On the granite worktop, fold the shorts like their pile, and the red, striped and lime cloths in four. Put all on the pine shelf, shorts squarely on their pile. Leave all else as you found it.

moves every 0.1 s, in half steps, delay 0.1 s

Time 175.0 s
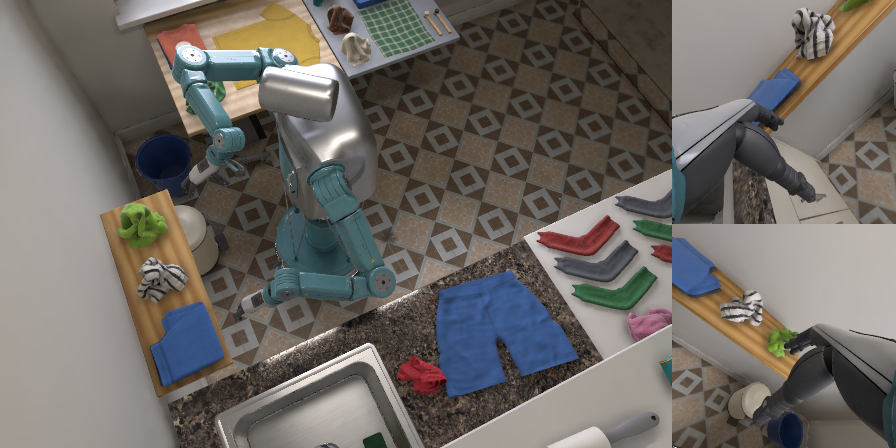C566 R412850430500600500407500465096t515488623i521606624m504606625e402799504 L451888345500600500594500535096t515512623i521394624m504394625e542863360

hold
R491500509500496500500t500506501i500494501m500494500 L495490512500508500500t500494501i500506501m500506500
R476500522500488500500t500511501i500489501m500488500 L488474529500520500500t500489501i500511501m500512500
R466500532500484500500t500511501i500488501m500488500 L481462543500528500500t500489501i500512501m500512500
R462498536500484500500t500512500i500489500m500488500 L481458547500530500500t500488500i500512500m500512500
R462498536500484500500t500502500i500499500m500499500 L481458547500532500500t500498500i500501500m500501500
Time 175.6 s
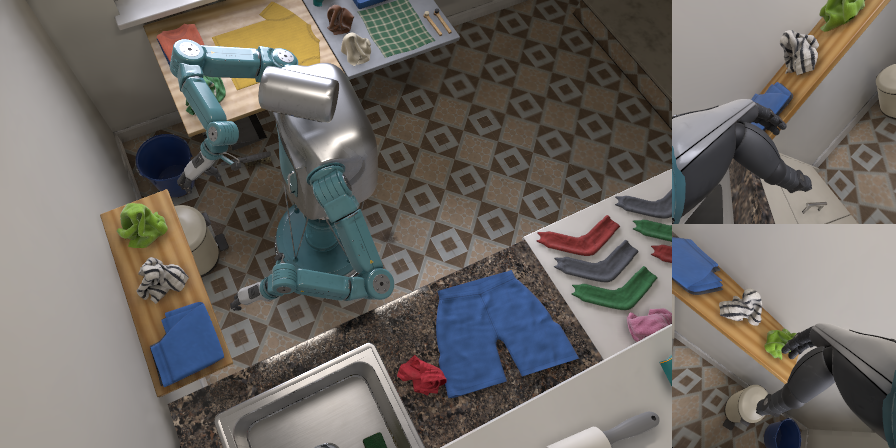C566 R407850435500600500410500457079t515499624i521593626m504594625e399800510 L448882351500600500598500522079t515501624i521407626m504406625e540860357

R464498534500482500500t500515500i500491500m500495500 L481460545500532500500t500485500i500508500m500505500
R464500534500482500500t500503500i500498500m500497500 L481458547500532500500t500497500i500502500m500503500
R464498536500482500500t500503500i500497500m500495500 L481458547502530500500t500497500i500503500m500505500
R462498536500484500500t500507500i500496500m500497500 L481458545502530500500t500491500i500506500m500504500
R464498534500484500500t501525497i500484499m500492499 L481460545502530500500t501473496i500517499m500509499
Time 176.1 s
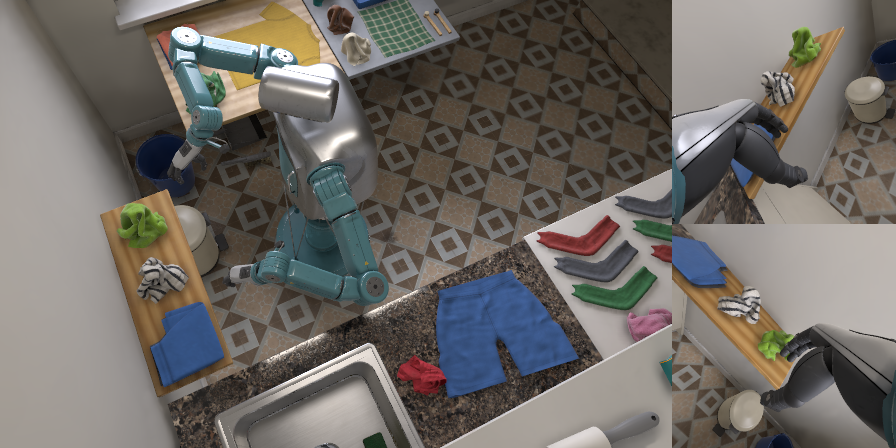C566 R397850444500600500418500442062t515510625i521586626m504587625e394804529 L443870364500600500600500491061t515490625i521415626m504413625e533847349

R464500534500482500500t500503500i500498500m500498500 L481460545500532500500t500496500i500503500m500503500
R464500536500482500500t500491500i500505500 L481460547500532500500t500511500i500494500m500499500
R462498536500482500500 L481458547500530500500
R462498534500484500500t500492500 L479458545502530500500
R472498524500488500500m500501500 L484470533502524500500m500499500
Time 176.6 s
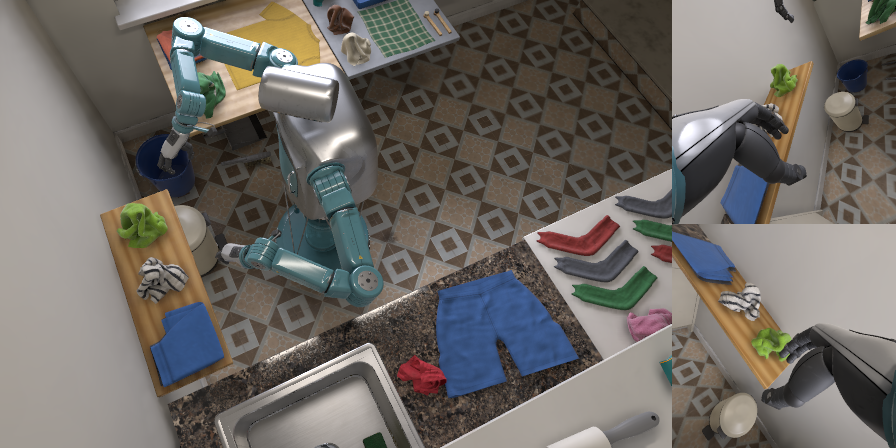C566 R387849453500600500428500430060t515510624i521585626m504585625e394809543 L438860376500600500593499464061t515491624i521415626m504415625e527823345

R487500513 L493486516
L500498504
hold
hold
hold
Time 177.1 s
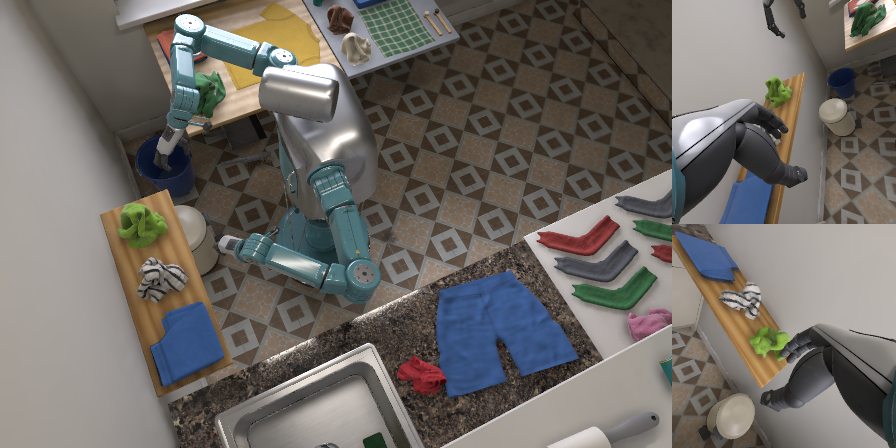C566 R385849455500600500430500428062t515508625i521585626m504585625e394810545 L437858378500600500591500459062t515492624i521415626m504415625e526818346

B500501503
B500502509
L500500498 B499504515
B499505520
B498507526
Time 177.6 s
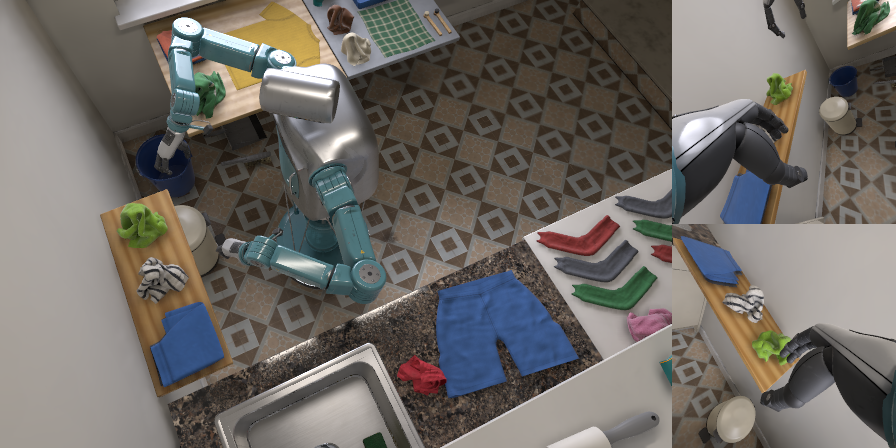C566 R387849449500600500433500426062t515508625i521585626m504585625e392810540 L442858374500600500593500463062t515492624i521415626m504415625e532818346

B498508531
B498510537
B498511542
B497512547
B497513551
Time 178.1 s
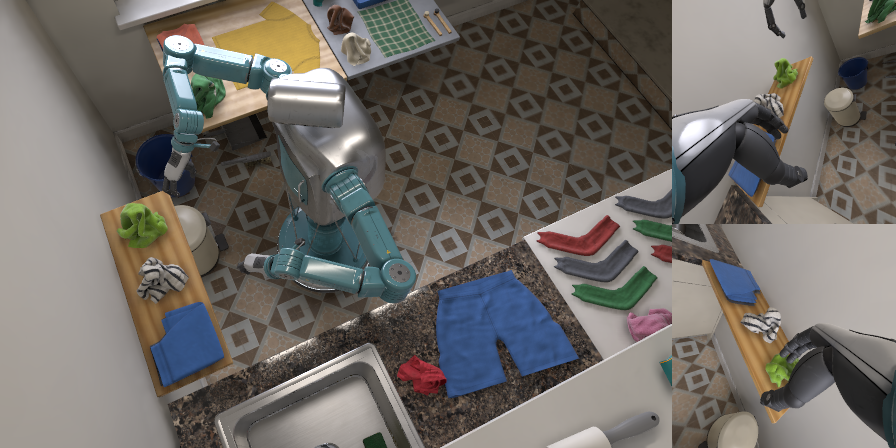C566 R396849428500600500445500417062t515508625i521585626m504585625e388810518 L461858362500600500597500477062t515492624i521415626m504415625e555818347

B497515556
B496516561
B496517565
B496517568
B495518571
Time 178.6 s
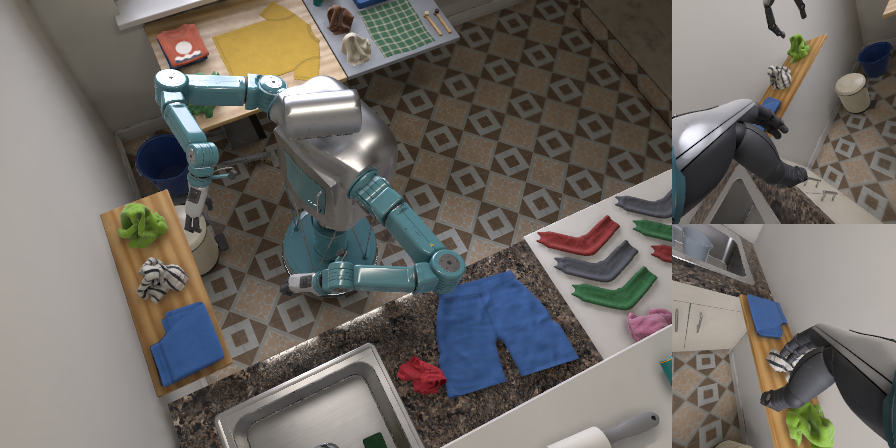C566 R417849398500600500466500406062t515508625i521585626m504585625e387810484 L495858349500600500600500500062t515492624i521415626m504415625e590818356

B495519574
B495520577
B495520580
B494521582
B494522583
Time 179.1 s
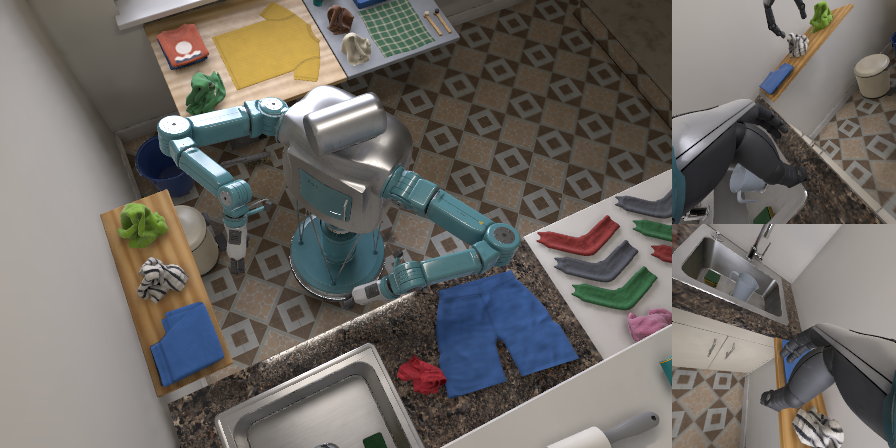C566 R451849368500600500495500400062t515508625i521585626m504586625e399810442 L541858344500600500596500529062t515492624i521415626m504415625e630818379

B494522584
B494522585
B494522586
B494522586
B494521585
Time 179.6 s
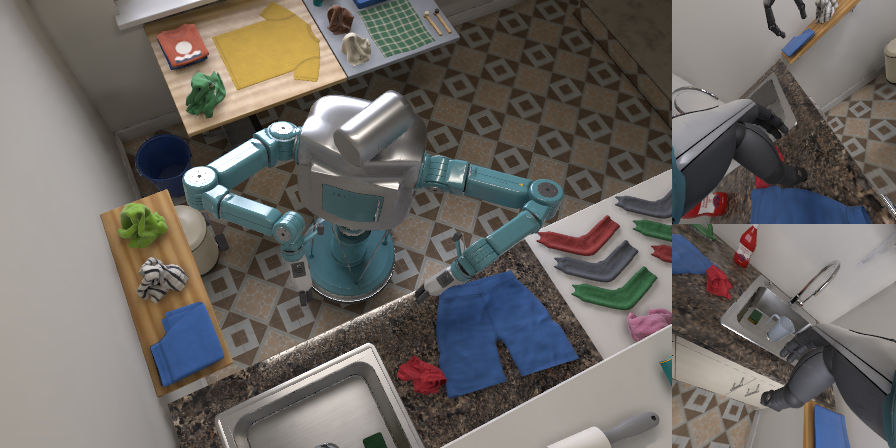C566 R498849349500600500527500404062t515508625i521585626m504586625e424810401 L591858355500600500581500558062t515492624i521415626m504415625e663818416

B495521584
B495521583
R500500500 B495521582
B494521580
B494520578
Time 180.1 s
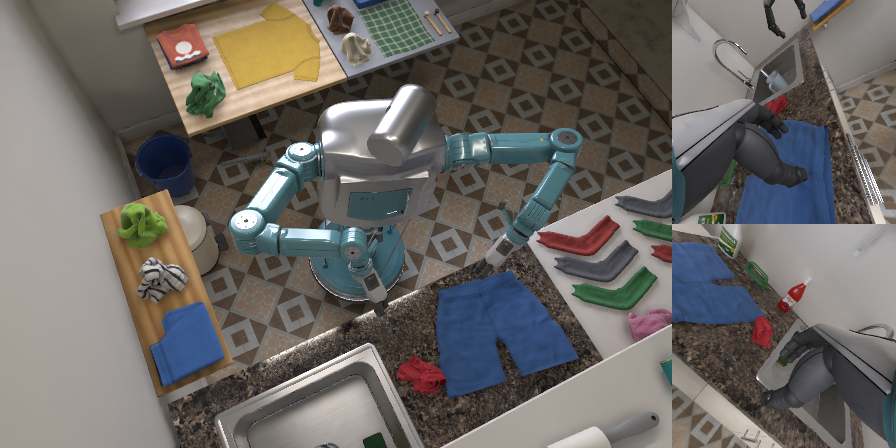C566 R547849345500600500555500417062t515508625i521585626m504586625e460810372 L633858379500600500559500581062t515492624i521415626m504415625e683818460

B495519575
B496519572
B496518569
B496517565
B496516561
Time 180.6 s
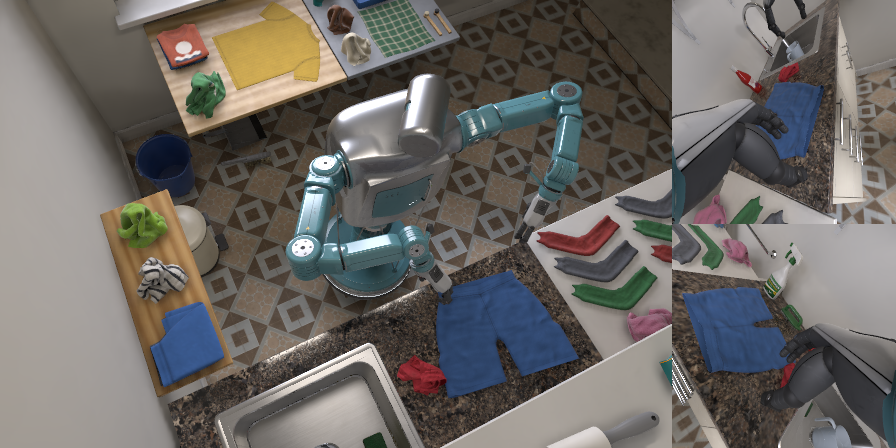C566 R588849354500600500576500435062t515508625i521585626m504586625e497810357 L661858410500600500535500594062t515492624i521415626m504415625e688818501

B496514557
B497513552
B497512548
B498511543
B498510538
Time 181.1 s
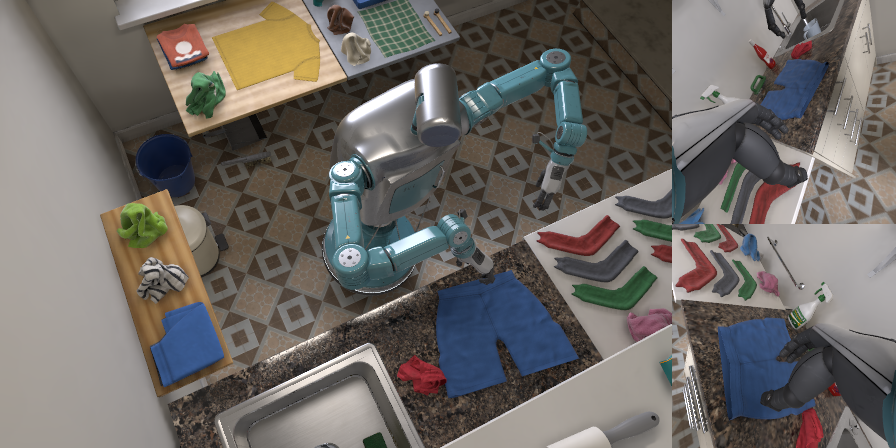C566 R615849367500600500587500450062t515508625i521585626m504586625e525810353 L676858437500600500516500599062t515492624i521415626m504415625e685818531

B498509532
B498507527
B499505521
B500504515
B500503510
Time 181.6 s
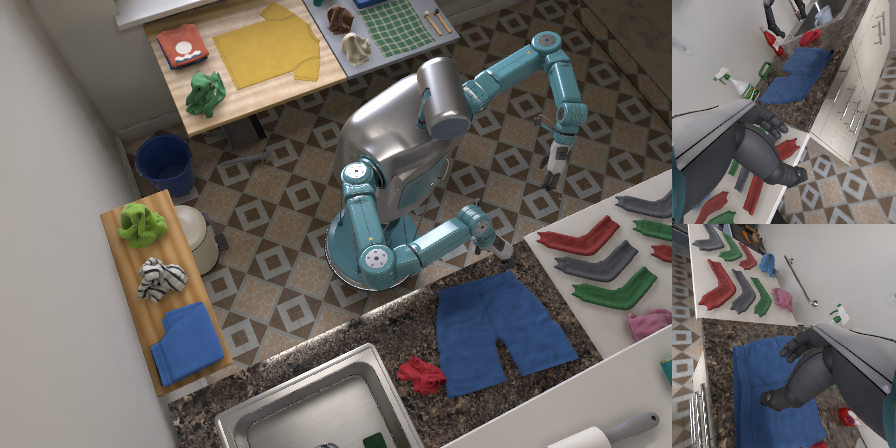C566 R627849376500600500591500459062t515508625i521585626m504586625e539810353 L681858450500600500507500600062t515492624i521415626m504415625e681818545

hold
hold
hold
hold
hold
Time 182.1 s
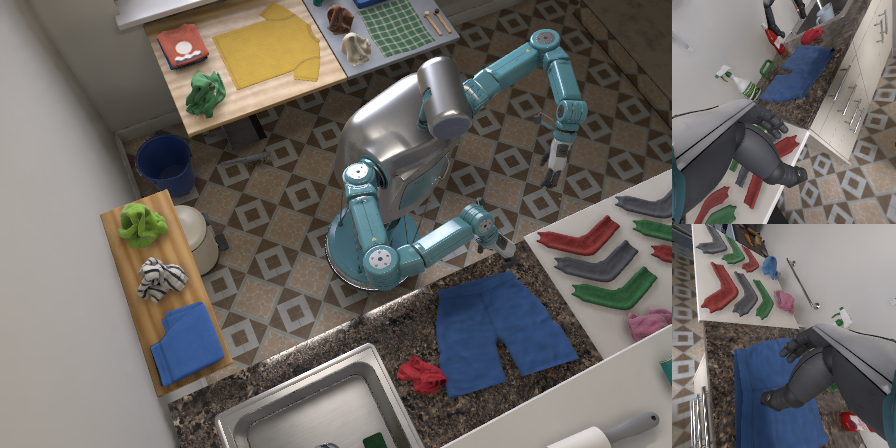C566 R628849376500600500591500459062t515508625i521585626m504586625e540810353 L682858451500600500506500600062t515492624i521415626m504415625e681818546

hold
hold
hold
B507501500
B520504500
B535508500
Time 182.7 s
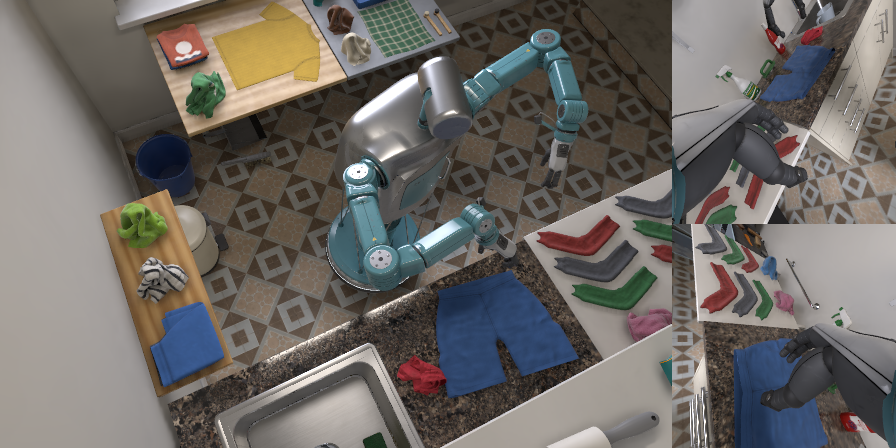C566 R630849375501600499591499459062t515508625i521585626m504586625e543810350 L684858450500600500506500600062t515492624i521415626m504415625e684818544

B547510500
B555511500
B556512500
B553511500
B544509500
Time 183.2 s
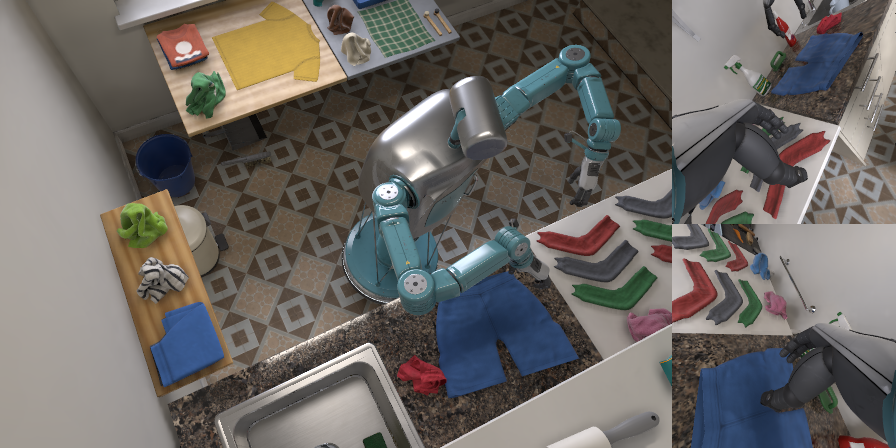C566 R654850357500600500591500459062t515508625i521585626m504586625e566810333 L708858432500600500506500600062t515492624i521415626m504415625e707818527

B532507500
B517504500
hold
hold
hold
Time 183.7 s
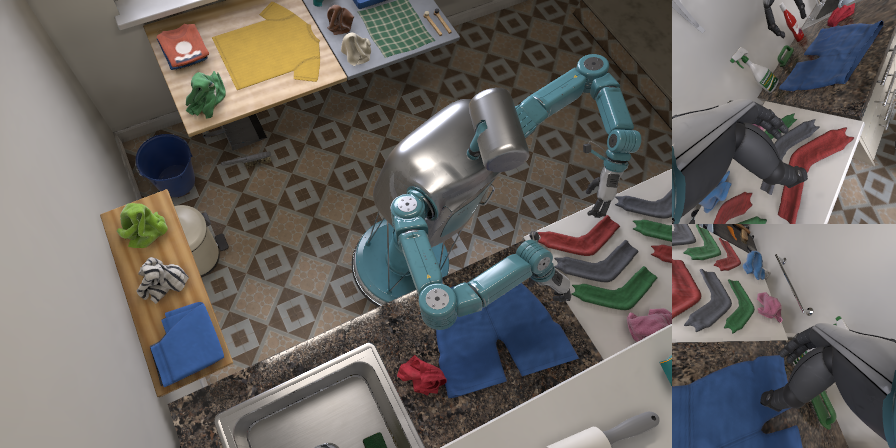C566 R661849352500600500591500459062t515508625i521585626m504586625e574810328 L715858427500600500506500600062t515492624i521415626m504415625e714818521

hold
hold
hold
hold
hold
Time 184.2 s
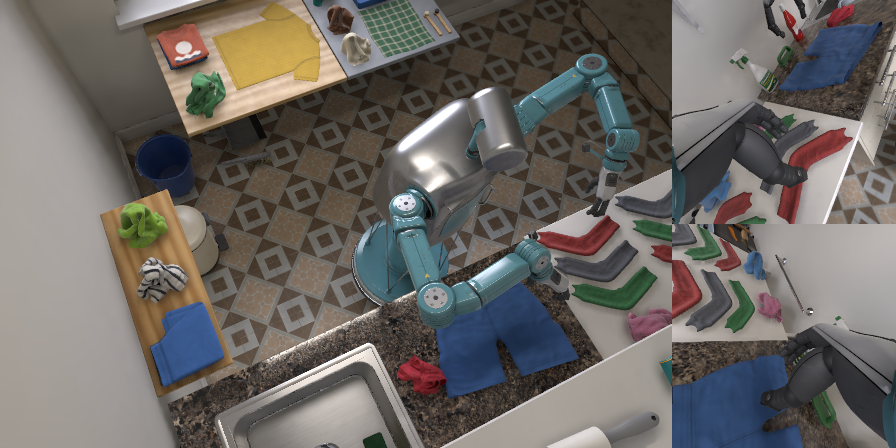C566 R661849352500600500591500459062t515508625i521585626m504586625e573810328 L715858427500600500506500600062t515492624i521415626m504415625e714818521

R500502504504502500500
R499504510512506499500
R497508518520510499500
R496510524528514500500
R496510532538518501500e494508500
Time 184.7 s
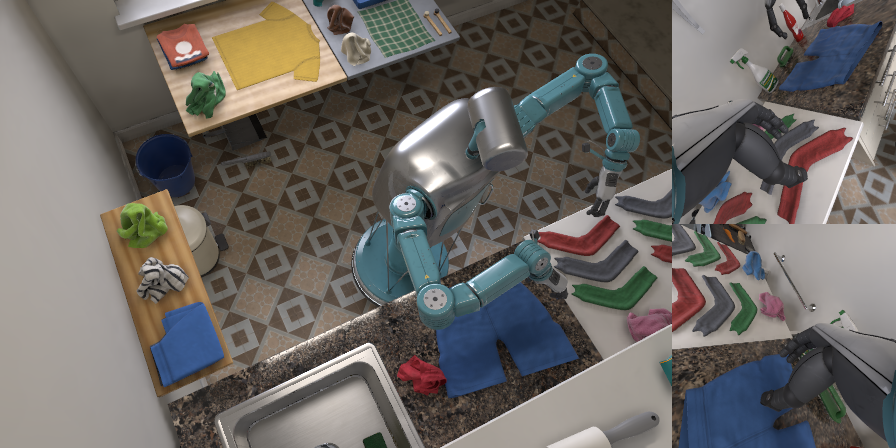C566 R661851355501599513589505454062t515508625i521585626m504586625e573812327 L715858427500600500506500600062t515492624i521415626m504415625e714818521

R495508540546524501500e492508495
R495506546554530504500e492512495
R495502550562534506500e488520493
R495498552570538509500e486524493
R494492554575544513500e484524493
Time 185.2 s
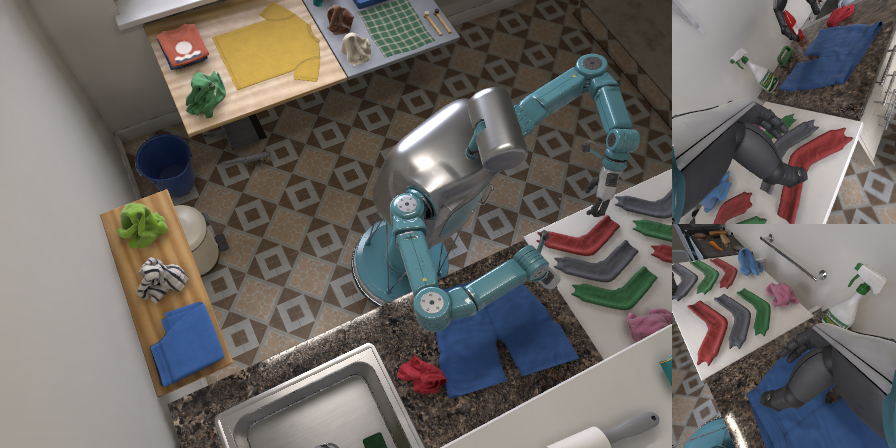C566 R660851369507581558573536441062t515508625i521585626m504586625e571816326 L715858427500600500506500600062t515492624i521415626m504415625e714818521

R494484554581548519500e488522495
R497474552586552526500
R499464548594556532500
R503456542600558537500
R510442535607558543500e482522497
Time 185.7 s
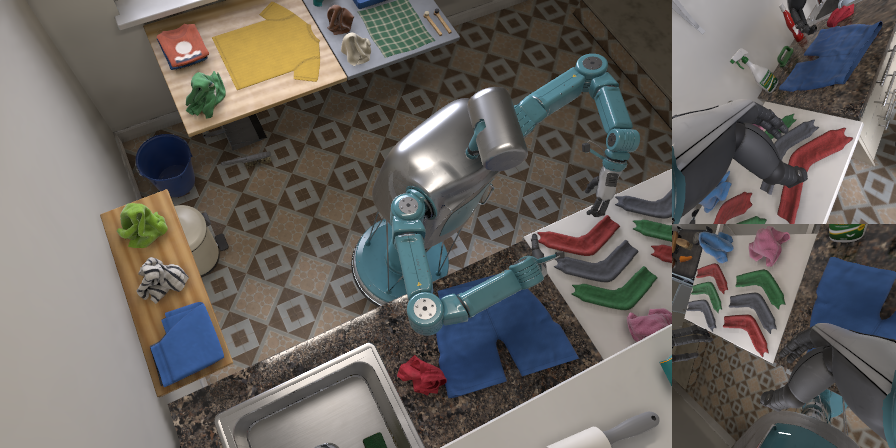C566 R660841383533522592532589467062t515508625i521585626m504586625e568823325 L715858427500600500506500600062t515492624i521415626m504415625e714818521

R520424527615558546500e486510499
R535410514621558548500e488500499
R546406495623558546500e492498499
R556410470623560546500e492494499
R560426446623560548500e498488502
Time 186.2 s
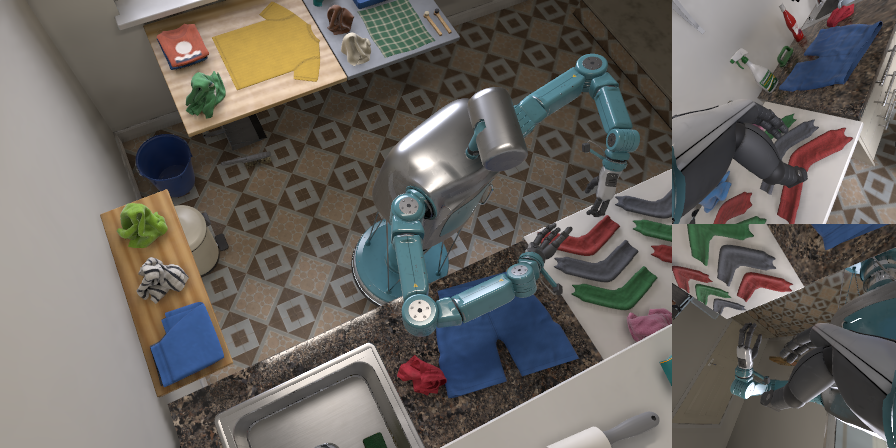C566 R672817383579463548500579561062t515508625i521585626m504586625e565823325 L715858427500600500506500600062t515492624i521415626m504415625e714818521

R559448426623558552500e500486502
R558470410621558550500e504488502
R557488404617556546500
R557500404611554541500
R558510412604550537500
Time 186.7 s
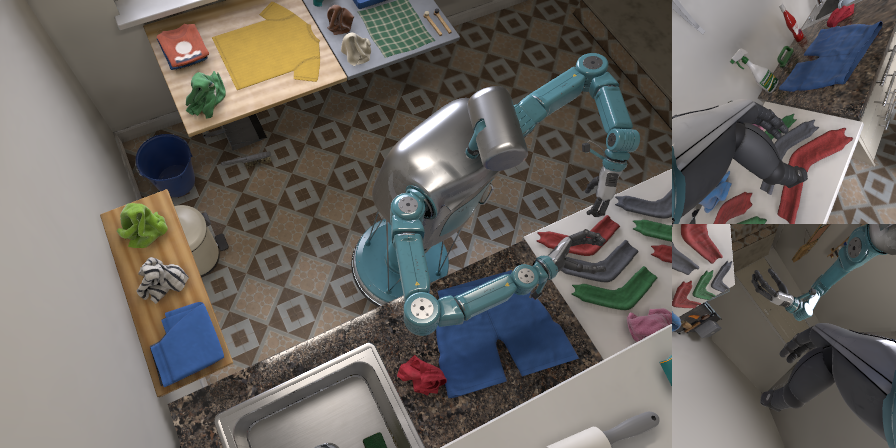C566 R687811358596494471528491596062t515508625i521585626m504586625e567821325 L715858427500600500506500600062t515492624i521415626m504415625e714818522

R557518424594544534500e550516503
R552530439588538534500e558524506
R543544457584534536500e558530508
R532556472580528539500e551530509
R517572483573524543500e547530511
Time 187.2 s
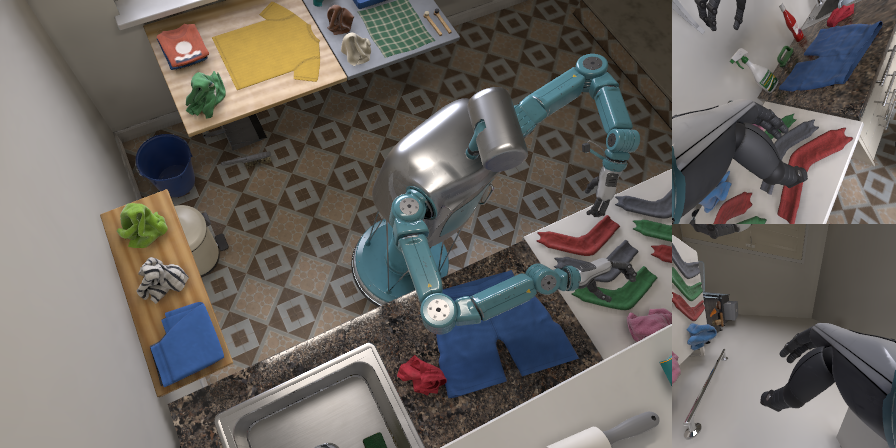C566 R699823343574554461566446551062t515508625i521585626m504586625e580826327 L715858427500600500506500600062t515492624i521415626m504415625e714818521

R503586486565522548500e534526508
R485598487555520554500e526524508
R467604486542516555500e516524505
R455598487533512552500e506518502
R449590487525508550500e500516500
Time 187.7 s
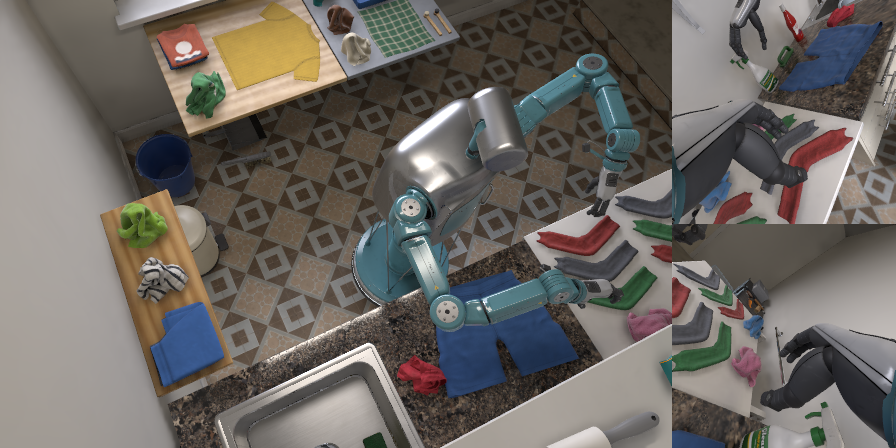C566 R692849340534593485593468516062t515508625i521585626m504586625e586832328 L715858427500600500506500600062t515492624i521415626m504415625e714818521

R449576489519506543500e498512500
R453562491516504537500e498510500
R458546495512502531500
R466536498511500523500
R478524499507500516500
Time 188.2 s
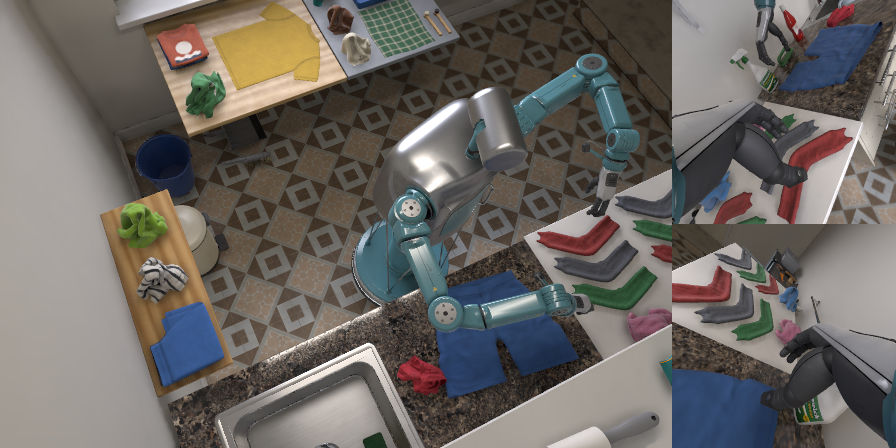C566 R680863339506600497599495511062t515508625i521585626m504586625e585835328 L715858427500600500506500600062t515492624i521415626m504415625e714818521

R488512499503500508500
hold
hold
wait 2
L502502502
L506504504498498502500
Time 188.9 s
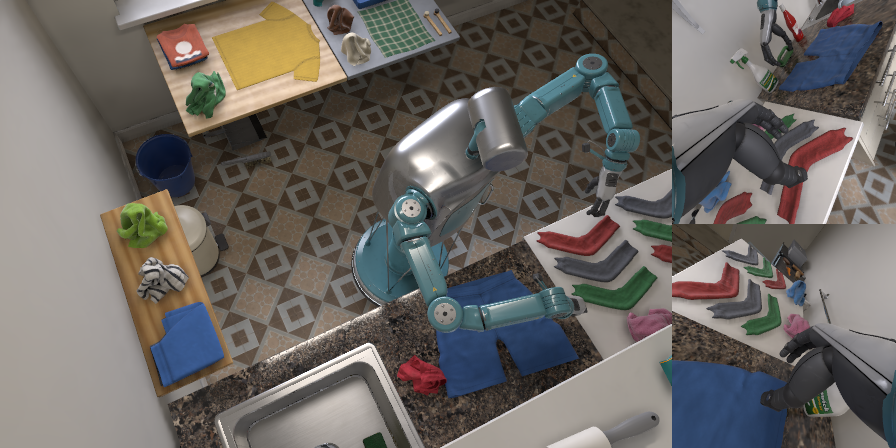C566 R678866339500600500599500511062t515508625i521585626m504586625e585835328 L715858427500600500506500600062t515492624i521415626m504415625e714818522

L512508505496498504500
L516514507495498508500
L518520507493498510500
L516528505493498512500
Re500498500 L510534499491502511500e500562502
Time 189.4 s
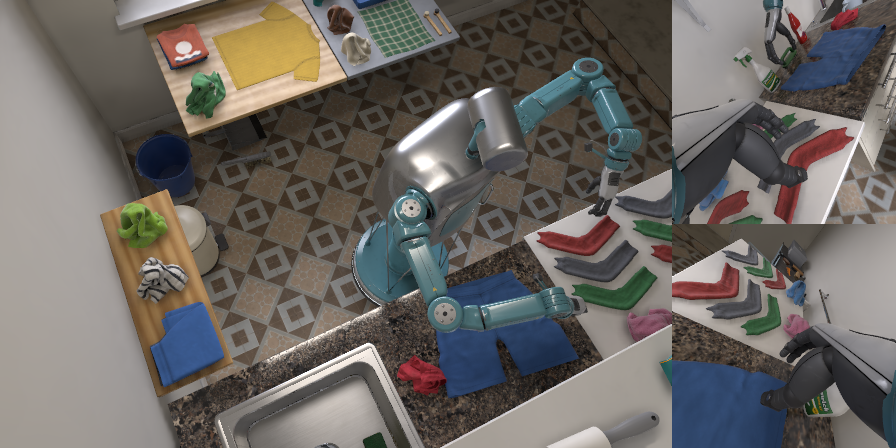C566 R678866339500600500599500511062t515508625i521585626m504586625e585835328 L718861428495600496505504600062t515492624i521415626m504415625e714826523

L503538488489506513500e503576488
L492542473487512515500e506590476
L481546461489518517500e509590462
L466544446489524515500e514582443
L450542433489532513500e515578427
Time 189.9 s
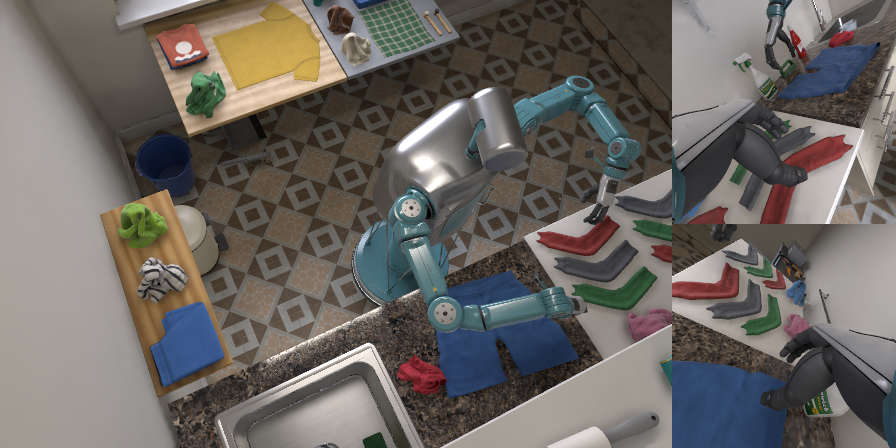C566 R678865339500600500599500511062t515508625i521585626m504586625e585835328 L716872422480597488513515598062t515492624i521415626m504415625e715850516

L435536420489538509500e518568411
L422528413490544505500e519556397
L412520412490548499500e518540387
L403514415490552493500e514524381
L401508421493554489500e512506379
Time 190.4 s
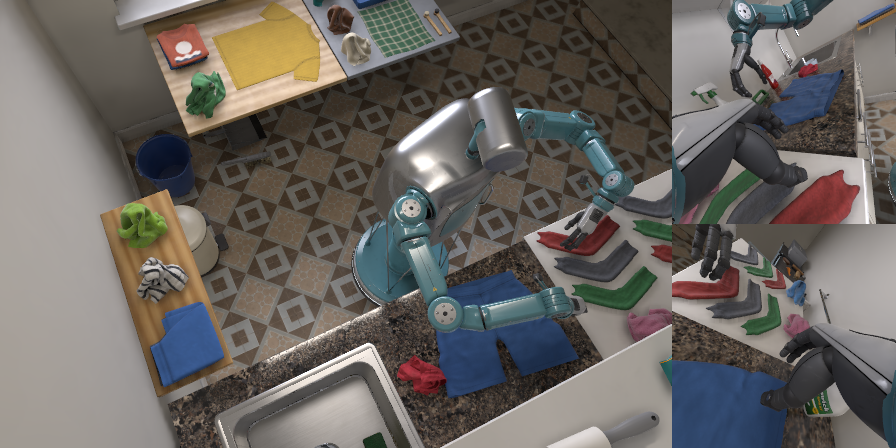C566 R678866339500600500599500511062t515508625i521585626m504586625e585835328 L696879400470595489547525585062t515492624i521415626m504415625e720863489

L402506431495554484500e508490378
L408504444497550480500e504478386
L417504454497546478500e499470398
L430506465499542478500e494464409
L442506474499538478500e491464421
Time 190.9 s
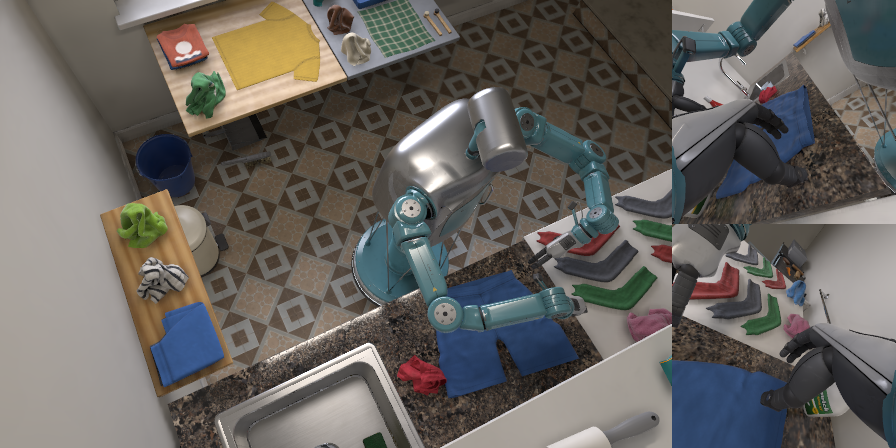C566 R678866339500600500599500511062t515508625i521585626m504586625e585835328 L673881385483599498583515554062t515492624i521415626m504415625e720857460

L455506483499532478500e492466437
L467506488499524482500e493470451
L479504491501518486500e494476466
L488504495501510492500e495486480
L494502498
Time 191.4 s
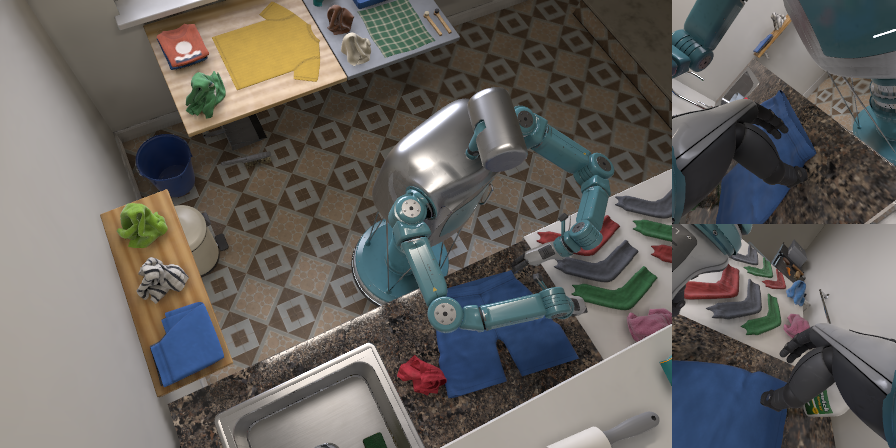C566 R678866339500600500599500511062t515508625i521585626m504586625e585835328 L665883382499600500595500532062t515492624i521415626m504415625e719850448

hold
hold
R519524479498494500500t500502500i500499500m500498500 L496508496t500498500i500501500m500502500
R541548459496488500500t500505500i500496500m500495500 L490518493500502500500t500495500i500504500m500505500
R551562449496486500500 L489524489
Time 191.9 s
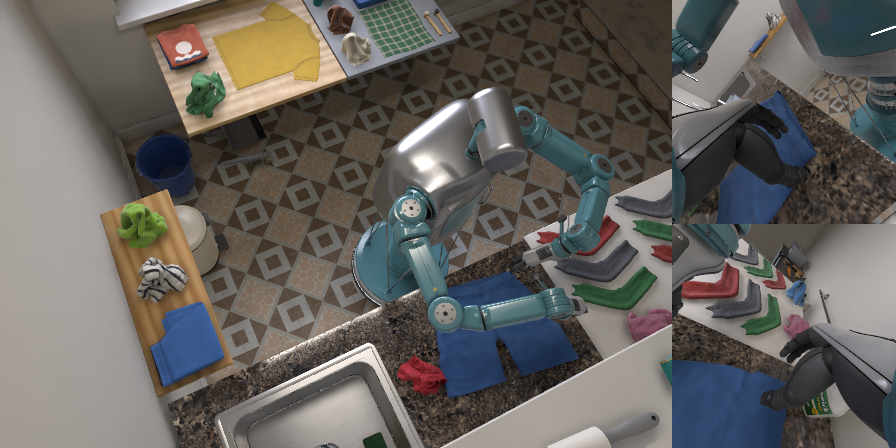C566 R680868336500600499599500514061t515509625i521585626m504585625e588837329 L663884381500600500595500532060t515491624i521415626m504416625e718851447

R551560449496488500500t500501500i500500499m500499500 L489524489t500496500i500502500m500501500
R549560451494488500500t500510499i500494499m500497499 L489522489t501483498i500510499m500505499
R549556451494488498500t500501500i500498500m500499500 L489522489500502500500t500496500i500503500m500502500
R543548459496488498500t500508499i500494500m500496500 L491518491t499504500i500499500m500500501
R534538466496490500500t500496500i500501500m500500501 L490516493m500498501
